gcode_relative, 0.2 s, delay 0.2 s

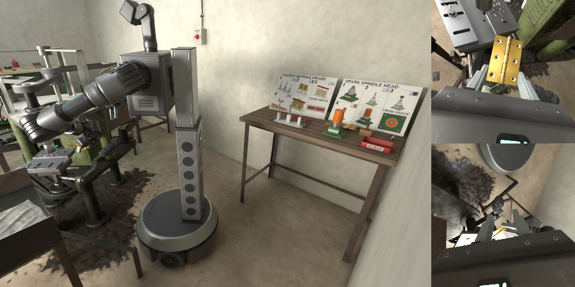R 406 -177 853, -14 51 -85, -81 43 39, 40. L 501 41 737, 60 -32 -73, -44 -90 3, 61. Base. Camera -328 1132 1330, 5 -90 -44, -100 -6 0

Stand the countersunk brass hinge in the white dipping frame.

T1 G91 G1 X4.1 Y14.4 Z4.2 A2.2 B5.6 C-4.4 S40.4
T2 G91 G1 X-14.5 Y-0.9 Z12.2 A-2.8 B-3.1 C-7.0 S56.6
